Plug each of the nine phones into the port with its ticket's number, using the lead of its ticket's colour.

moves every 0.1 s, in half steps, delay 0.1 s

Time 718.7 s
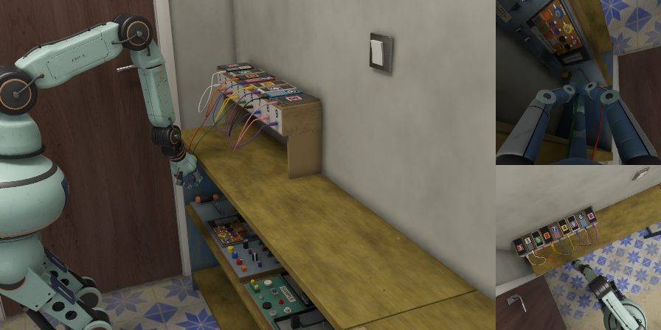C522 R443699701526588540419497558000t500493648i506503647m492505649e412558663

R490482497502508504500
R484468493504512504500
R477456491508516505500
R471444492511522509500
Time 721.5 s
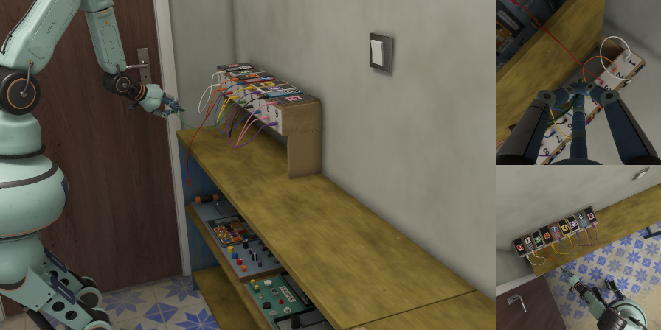C522 R430632720561553560537415538000t500493648i506503647m492505649e380515659

R507466522529522508500
R507464522529522508500
R510464523529524508500
R510466523527524508500
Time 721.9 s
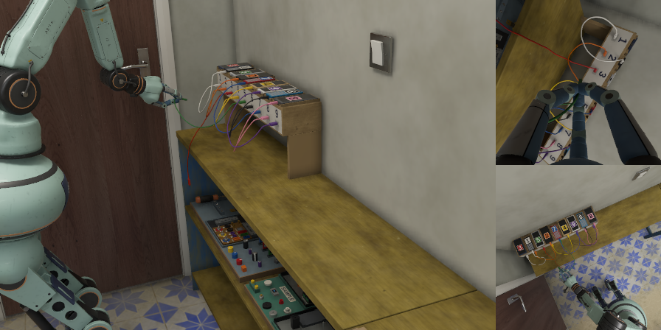C522 R432624725568544558547412512000t500493648i506503647m492505649e377514660

R510470523527522508500
R516474525529522508500
R520480527529522508500
R526484530530520506500
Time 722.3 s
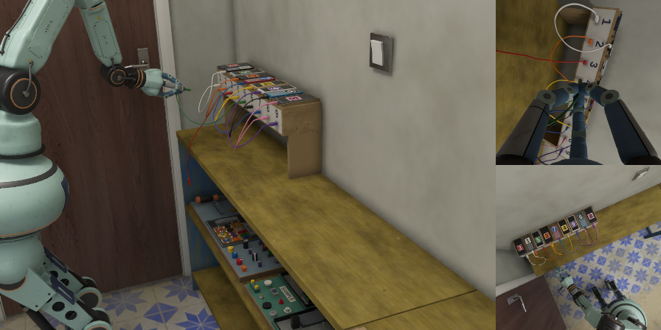C522 R435618730575537555552416486000t500493648i506503647m492505649e375514663

R528488534532520506500
R530492534532520506500
R532494536532518506500
R532496536530518504500
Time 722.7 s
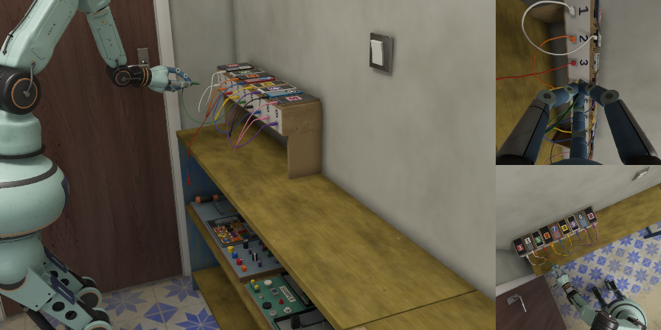C522 R442616737581528551552425459000t500493648i506503647m492505649e377520669

R534494536530518504500
R534496534528516504500
R534498530524514504500
R538498528518512503500
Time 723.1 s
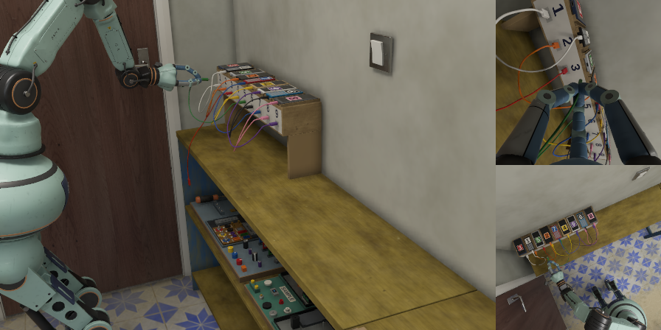C522 R450615744587520545547437438000t500493648i506503647m492505649e379527674

R540500525512508503500
R542504521508504501500
R541504517
R535506514
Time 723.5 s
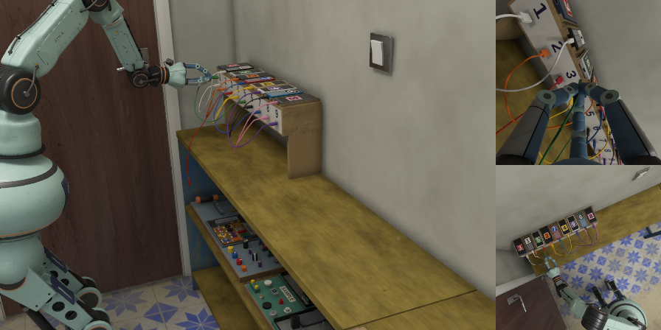C522 R459616749588519543545442432000t500493648i506503647m492505649e382532677

R527504510
R518504507
R514502505
hold
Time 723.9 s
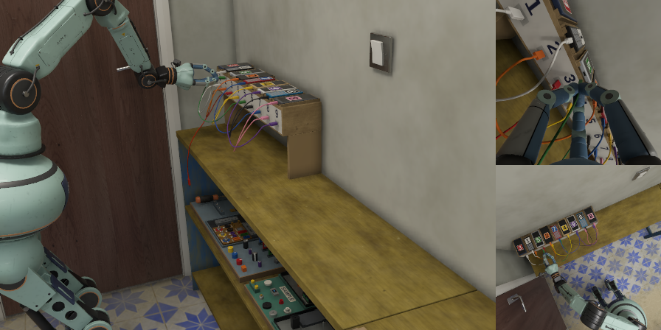C522 R463616751588519543545442432000t500493648i506503647m492505649e384534677

hold
hold
R500500500496500498500
R500500500492498495500
R500500500483496489500
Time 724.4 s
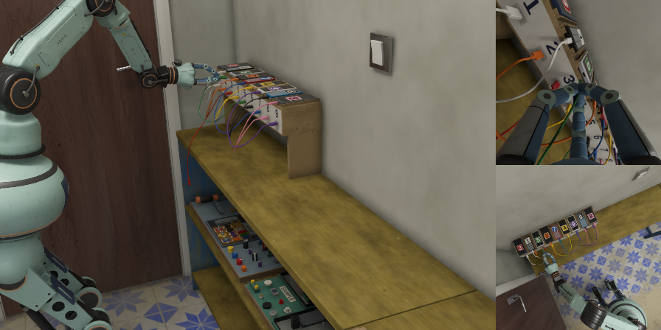C522 R464616751588519543545440434000t500493648i506503647m492505649e384534677

R500500500475496486500
R502500502473494482500
R502502502471494482500
R502502500471494480500
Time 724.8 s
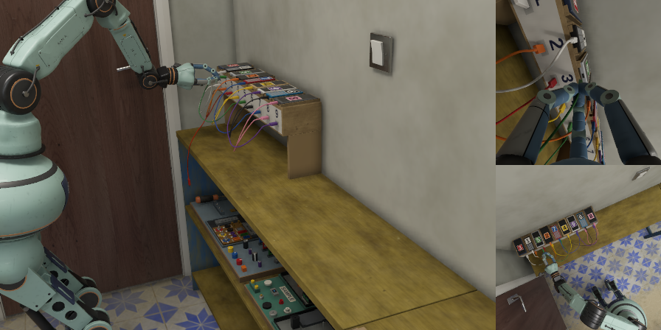C522 R464616751589516543539425448000t500493648i506503647m492505649e385535678

R500502500471494480500
R500502500473494482500
R500500502475494484500
R500500500481496487500
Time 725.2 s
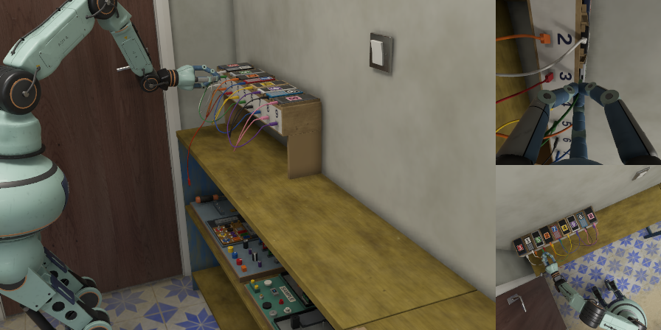C522 R464616751589513544530410467000t500493648i506503647m492505649e385537678

R500500500487498493500
R500500500494500496500
hold
hold
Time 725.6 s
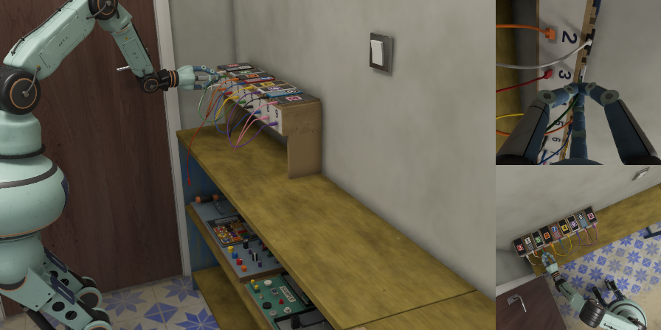C522 R464616751589512544525407475000t500493648i506503647m492505649e385537678

hold
R502500502498500500500
R504500504496500498500
R506500504496502496500
R506500506494504494500
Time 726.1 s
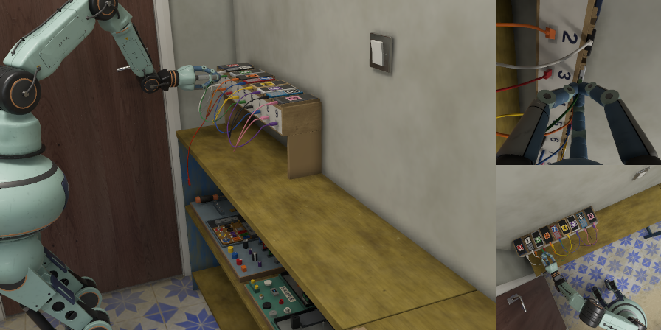C522 R465616752589512544524406477000t500493648i506503647m492505649e385538679

R506500506494504494500
R506500506496502496500
R508500503498500498500
R508500499
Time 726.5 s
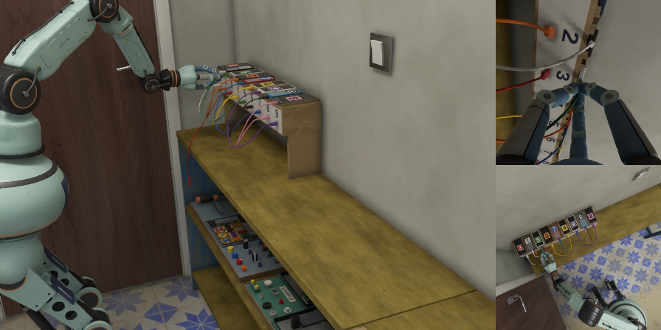C522 R466616753590511542521404480000t500493648i506503647m492505649e386539680

R506500500
R504498500
R504500500
R506500502
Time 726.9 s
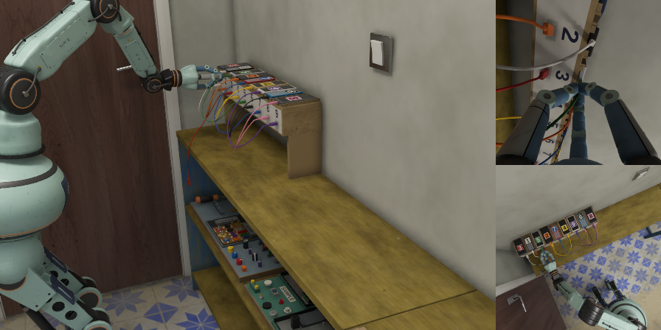C522 R467616753590511542521404480000t500493648i506503647m492505649e386540680

R506500502
R504500502
hold
hold
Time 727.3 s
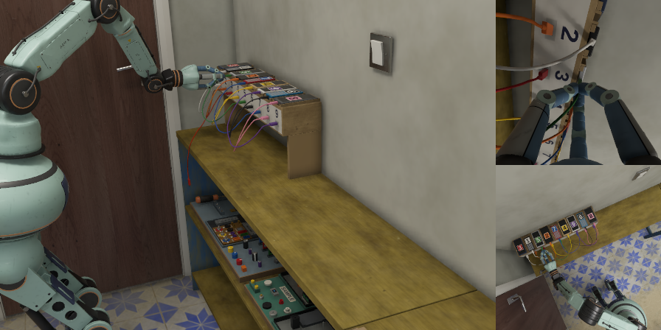C522 R468616753590511542521404480000t500493648i506503647m492505648e386540680

hold
R504500502
hold
R506500502i491495495
R508500503
R508502503
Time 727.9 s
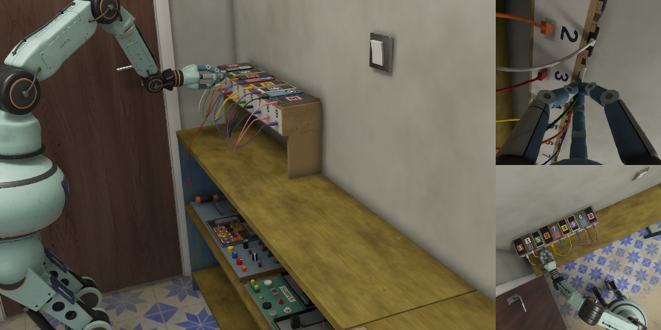C522 R469616753590511542521404480000t500493648i505503647m492505648e387540680

R508502503
R510500503
R512500503
R514500505
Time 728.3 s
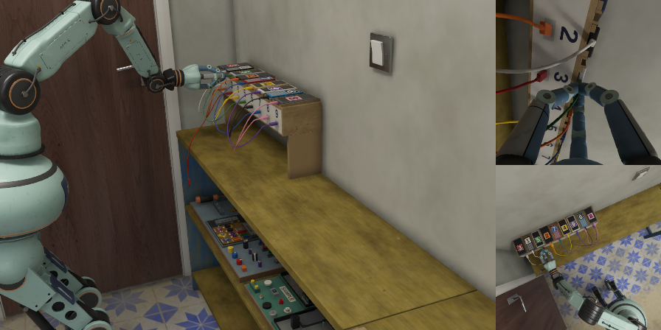C522 R469616754590511542521404480000t500494648i505503647m492505648e387541680

R516500505
R518500505
hold
hold
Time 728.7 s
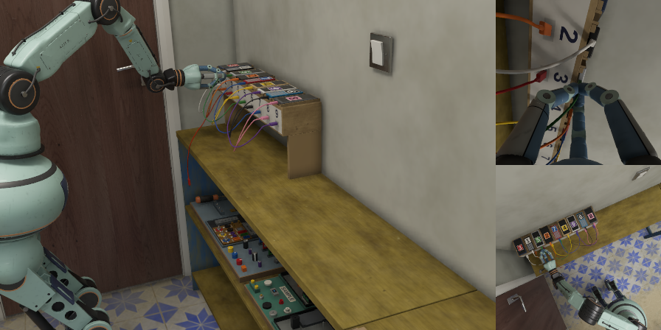C522 R470616754590511542521404480000t500494648i505503647m492505648e387541680

R510500503t500507497i493496496m510493495
R502500500t500499498i501501498m502498497
Rt500490498i509506499m494503498
R504500500t500487499i512507500m491505499
R500500500t500488500i512508501m490506500
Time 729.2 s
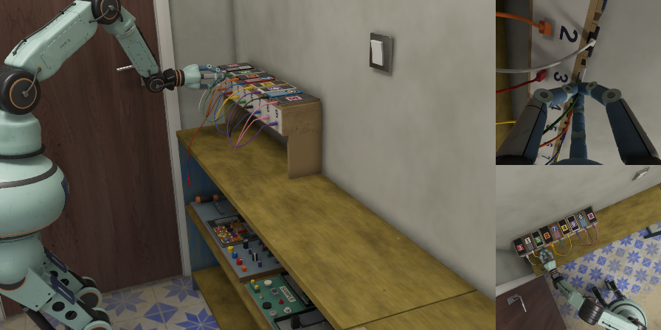C522 R470616754590511542521404480007t500488646i509505646m490506646e387541680

R494498500t500495500i506504500m494503500
R484490505t500499500i502501500
R473482510
R457474511
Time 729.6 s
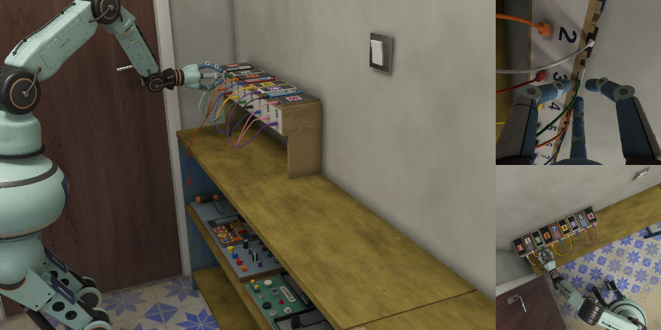C522 R468615754590511542521404480025t500480646i518510646m483510646e385539680

R451472511
R466482506
R488492503
hold
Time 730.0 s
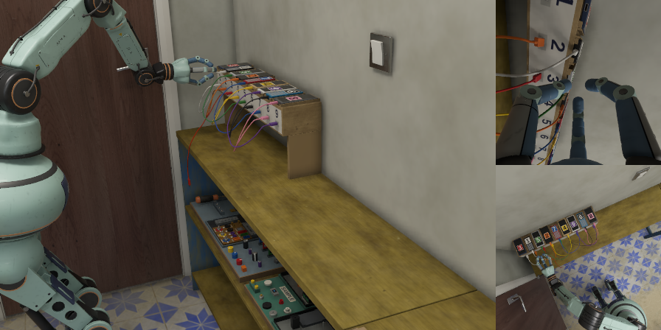C522 R460610756590511542521404480025t500480646i518510646m482510646e381535680

hold
R490502497498500500500
R477500491496498502500
R461500485492496507500
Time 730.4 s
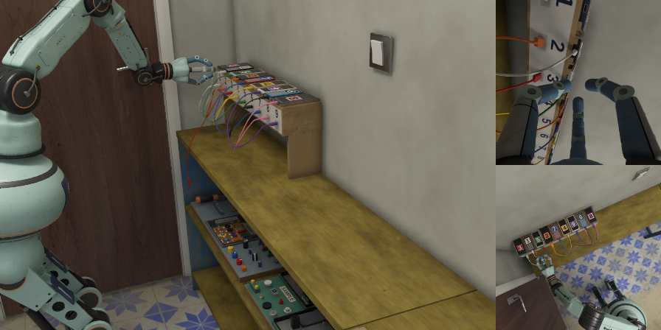C522 R458611756590512542521404481025t500480646i518510646m482510646e380534679

R446502478489494509500
R432510468483494511500
R419518463479494513500
R415530458475494518500
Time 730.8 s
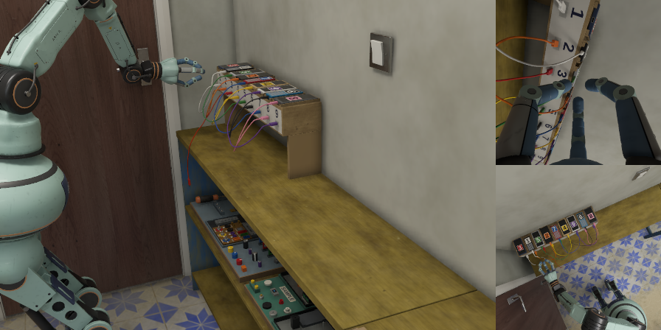C522 R445612750587522544529405492025t500480646i518510646m482510646e374524675

R417540457473494520500
R421550455471494520500
R425558455469496522500
R433568456469498522500
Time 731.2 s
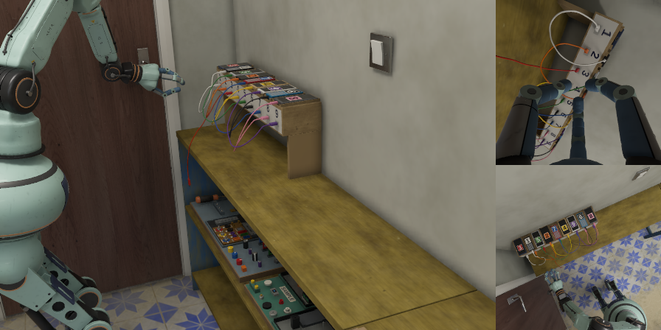C522 R427622741580542542541410512024t500480646i518510646m482510646e368518672

R443574460471498522500
R458584465474500524500
R470588470474504524500
R484596477476506524500
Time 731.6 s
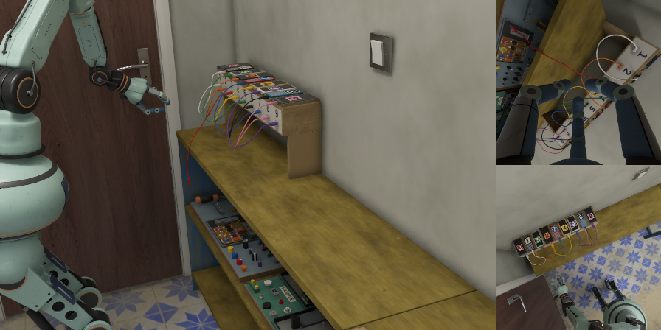C522 R416639732572562531555422530024t500480646i518510646m482510646e367521676

R497602480478508526500
R507602486482508525500
R513602491483510523500
R518596497487510521500
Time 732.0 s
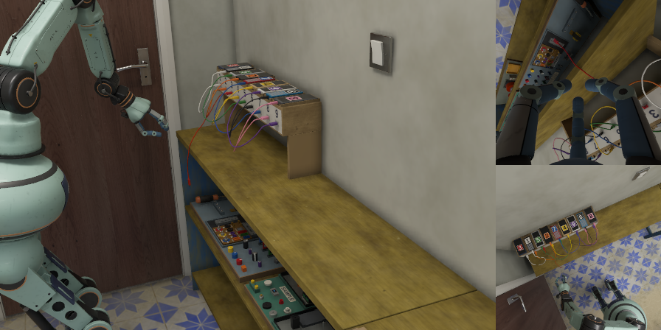C522 R415661728560578517570438537024t500480646i518510646m482510646e373534684

R520592501493508516500
R522582505497504512500
R520574507499504508500
R516560505
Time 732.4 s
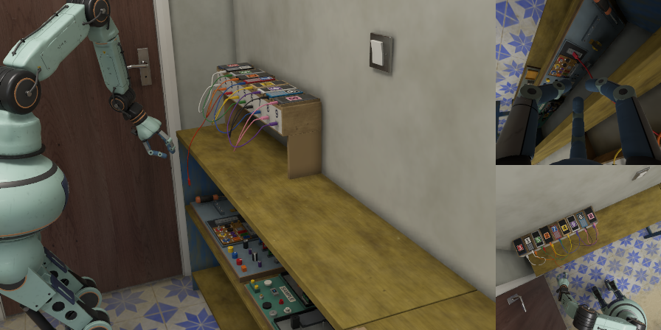C522 R419681728552585509578449536024t500480646i518510646m482510646e379548689

R512546503
R508530503
R506518504
R502510502
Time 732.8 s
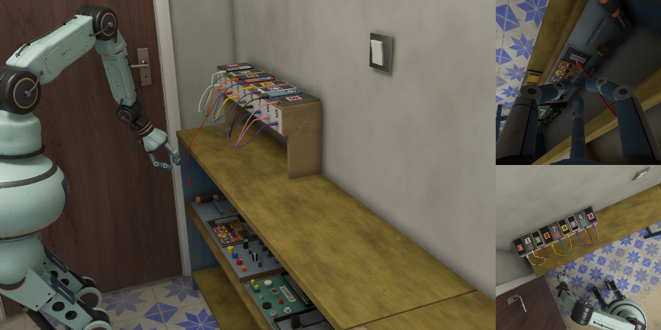C522 R421690729551585508579449535024t500480646i518510646m482510646e381555691

hold
hold
hold
R504504500500498502500
R508512501500494502500
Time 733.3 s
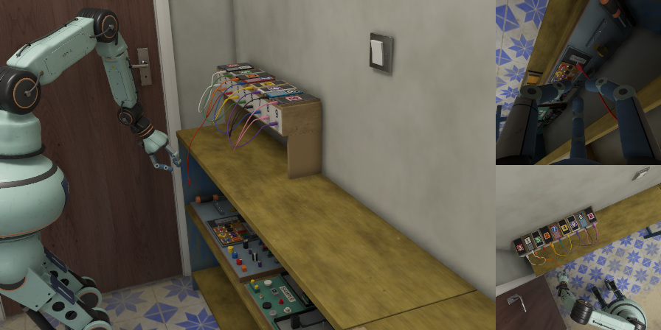C522 R422691729551586509579449535024t500480646i518510646m482510646e381556691

R512524501502490502500
R516532503502488502500
R520536505504486502500
R520536505504486502500
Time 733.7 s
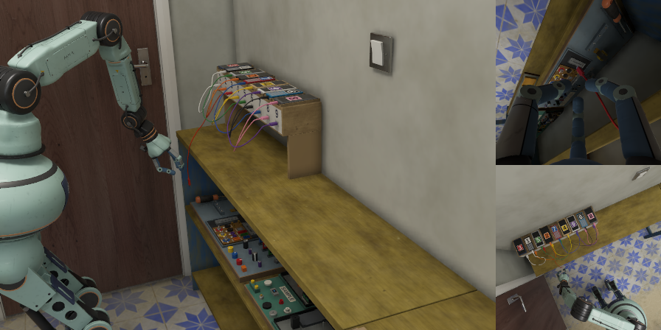C522 R425696729549586514577450541024t500480646i518510646m482510646e385561690

R520532507502488502500
R523526509502490502500
R521516511502494502500
R519508509
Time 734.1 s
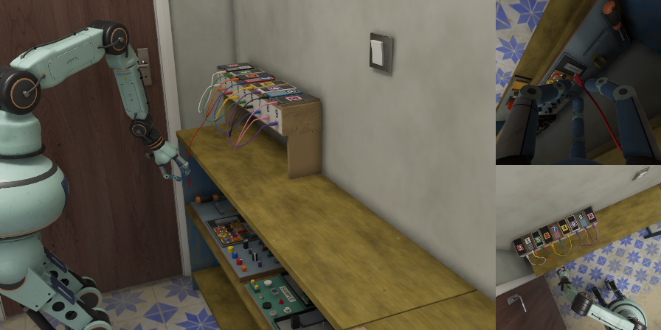C522 R429703731546587519574450546024t500480646i518510646m482510646e389567690

R514504507500498500500
R510502505
hold
hold
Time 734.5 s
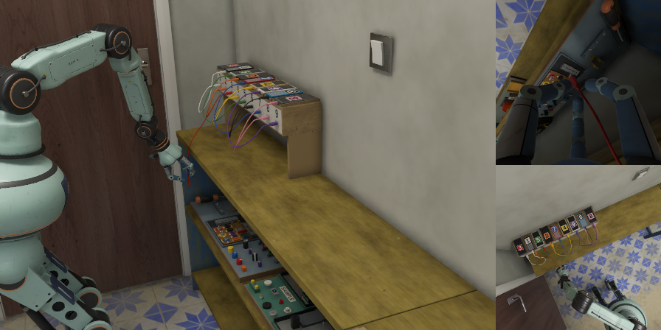C522 R432703732546587520573451547024t500480646i518510646m482510646e390568689

hold
Rt500505500i496498500m504498500
hold
Rt500505500i496498500m504498500
Rt500505500i496498500m504498500
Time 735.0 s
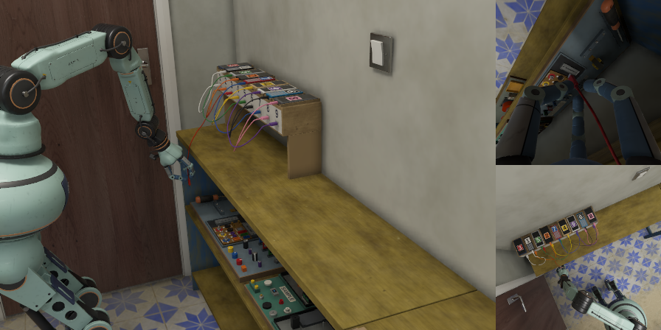C522 R432703732546587520573451547016t500485647i514508646m486508646e390568689

Rt500505500i496498500m504498500
Rt500505500i496498500m504498500
Rt500505500i496498500m504498500
Rt500505500i496497500m504498500
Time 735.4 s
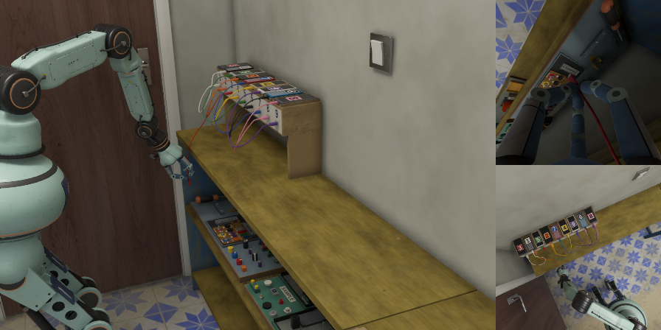C522 R432703732546587520573451547005t500491647i510506647m490506647e390568689

Rt500505500i495497500m504497500
Rt500505500i495497500m505497500
Rt500506499i494497499m505497499
Rt500506499i493496499m506496499
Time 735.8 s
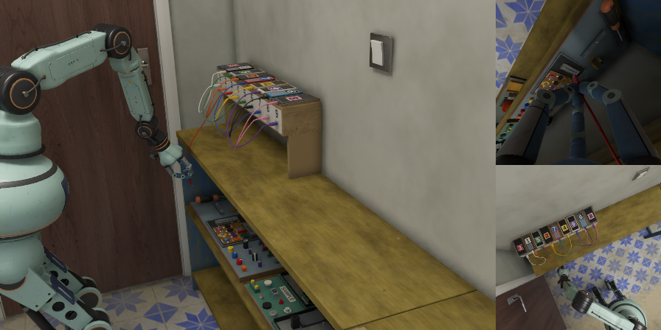C522 R432703732546587520573451547000t500494648i507504648m492504648e390568689

Rt500504498i495497498m504498498
Rt500508496i491494495m509495495
Rt500511494i488493492m512493493
Rt500511495i489493493
